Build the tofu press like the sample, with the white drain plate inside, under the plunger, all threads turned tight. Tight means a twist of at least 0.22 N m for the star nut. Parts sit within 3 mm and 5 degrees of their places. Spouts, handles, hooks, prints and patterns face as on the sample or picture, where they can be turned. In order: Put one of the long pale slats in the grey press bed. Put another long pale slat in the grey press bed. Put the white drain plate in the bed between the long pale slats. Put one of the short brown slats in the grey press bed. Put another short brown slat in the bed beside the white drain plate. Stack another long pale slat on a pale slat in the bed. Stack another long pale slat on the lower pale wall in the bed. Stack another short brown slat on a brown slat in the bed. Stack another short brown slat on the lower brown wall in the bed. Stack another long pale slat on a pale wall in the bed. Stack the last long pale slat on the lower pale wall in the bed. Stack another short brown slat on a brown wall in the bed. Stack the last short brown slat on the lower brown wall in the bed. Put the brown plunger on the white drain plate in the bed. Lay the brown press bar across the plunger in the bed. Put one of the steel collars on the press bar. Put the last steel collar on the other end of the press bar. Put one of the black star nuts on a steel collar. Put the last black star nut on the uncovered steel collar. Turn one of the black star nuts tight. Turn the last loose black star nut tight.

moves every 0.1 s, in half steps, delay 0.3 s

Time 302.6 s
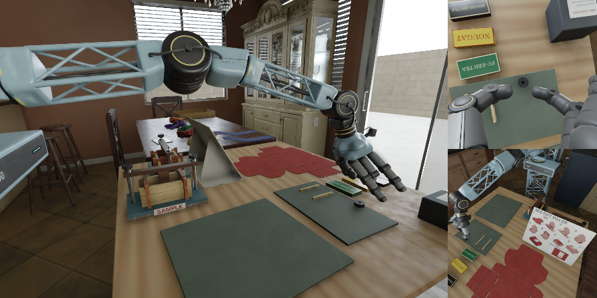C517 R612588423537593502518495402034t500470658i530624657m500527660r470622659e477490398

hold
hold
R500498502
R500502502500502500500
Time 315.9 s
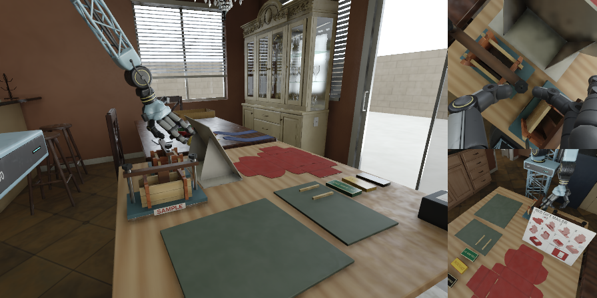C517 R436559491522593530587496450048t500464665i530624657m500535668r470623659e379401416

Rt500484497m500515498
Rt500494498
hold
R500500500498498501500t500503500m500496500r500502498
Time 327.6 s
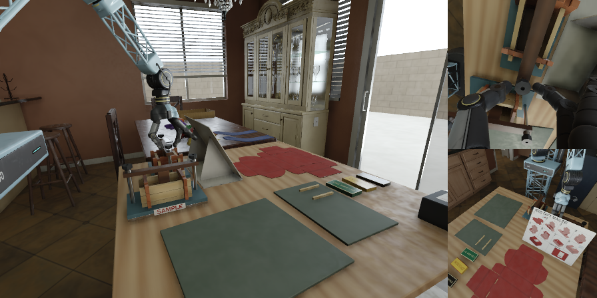C517 R436566491501600499568500573041t500467675i530624657m500531678r470623659e395411424

R500500500500390502500
R502502499498390501500
R500500500498392501500
R500500500500394502500e540504479
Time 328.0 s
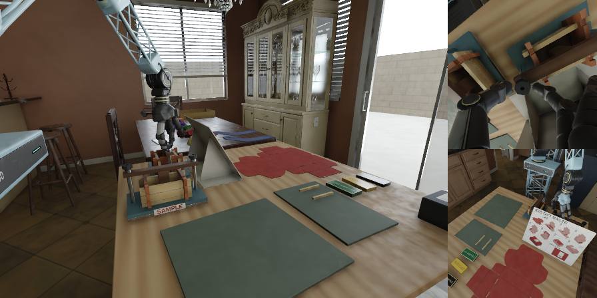C517 R436566491501600499496501600041t500467675i530624657m500531678r470622659e404411419

R500500498500394502500
R500500498500394500500
R500500500500394500500
R502500500500396500500
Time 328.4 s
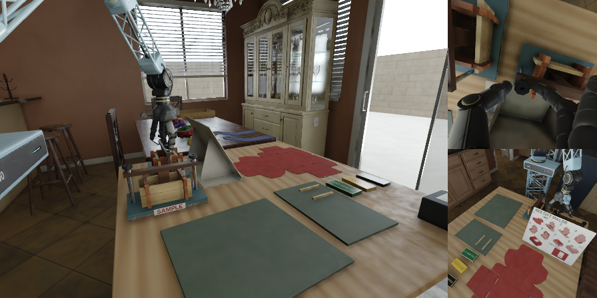C517 R436566491501600499427501569041t500467675i530624657m500531678r470622659e413412415

R500500498498398500500
R500500498498412501500
R500500500500428502500
R500500500500446500500
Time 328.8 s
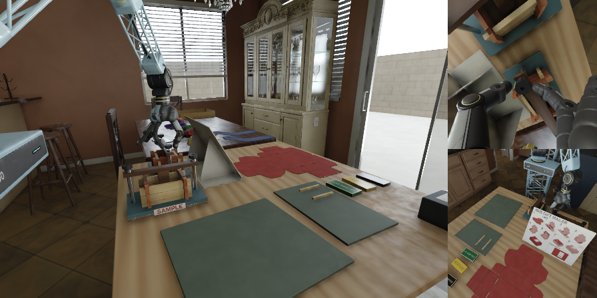C517 R436566491501600500400501501041t500467675i530624657m500531678r470622659e423414410

R500500500500458500500
R500500500500476500500
hold
hold
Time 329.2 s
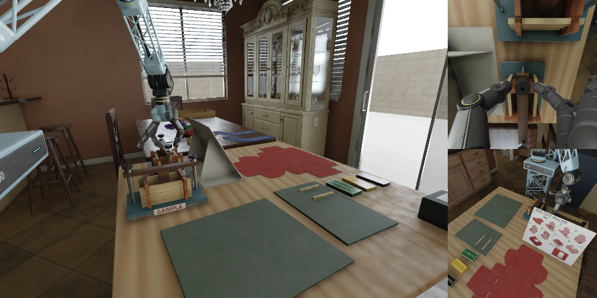C517 R436566491501600500409501459041t500467675i530624657m500531678r470622659e428416408

R498500500500500500500
hold
Rm500499500r500502498
R500498500500502500500t500504500m500495500
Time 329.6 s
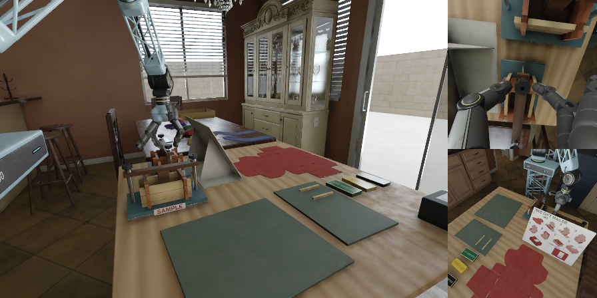C517 R436566491501600500411501455041t500467675i530624657m500531678r470622659e429416407

R500498500500506500500
R500498500500508500500t500504500m500495500r500503497
R500498500500508500500t500504500m500495500
R500498500500512500500t500504500m500495500
R500500500500522500500t500504500m500499500
R500500500500540500500t500504501
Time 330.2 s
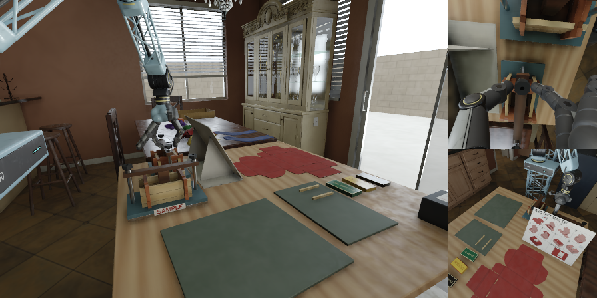C517 R436566491501600500409501459033t500471675i530624657m500526678r470621660e429416408

R500500500502558500500t500502499m500493498r500503497
R500500498502580500500t500506498i500496503m500485495r500499500
R500500498500596500500t500510496i500492507m500479493r500495504
R500500500500604500500i500492507m500481493r500493505
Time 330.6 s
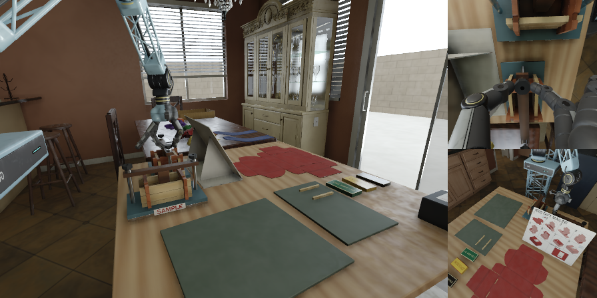C517 R436566491501600500402501479030t500473676i530624657m500526679r470621660e425415409

R500498500500604500500t500511496i500492506m500481493r500494504
R500498498502604500500i500492506r500496503
R500498498502606500500i500492505
R500498498500608498500t500510497i500492505r500502499e446490526
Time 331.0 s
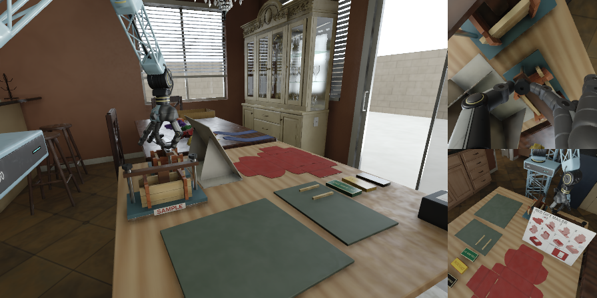C517 R436566491500600500411500545027t500474675i530617663m500524678r470611668e417412413

R500498500500608500500i500492505r500501499
R500498500500610500500i500492505
R500498498502610500500
R499498498500610498500r500497502
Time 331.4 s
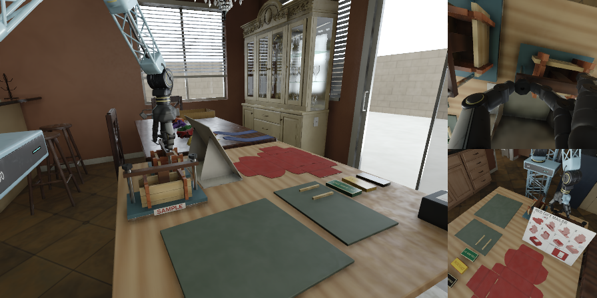C517 R436566491500600500457500590027t500474675i530609669m500524678r470608670e410411417

R499498498500610500500i500498501r500495503
R500498500500610500500e446504526
R500498498502610500500r500498501
R499498498500610498500i500499500r500498501
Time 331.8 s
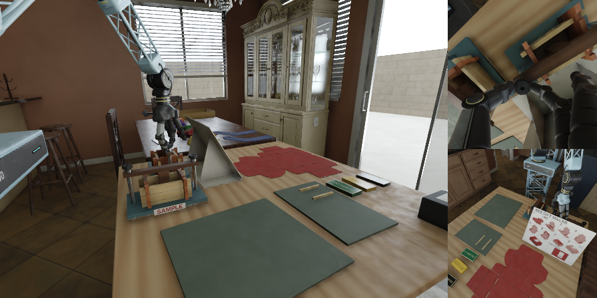C517 R436566491501600500543500590027t500474675i530601674m500524678r470607671e398410423

R499498498500610500500
R498498500500608500500i500498500r500498501
R498498500502606500500i500497501r500498501
R499498498500604500500i500496502
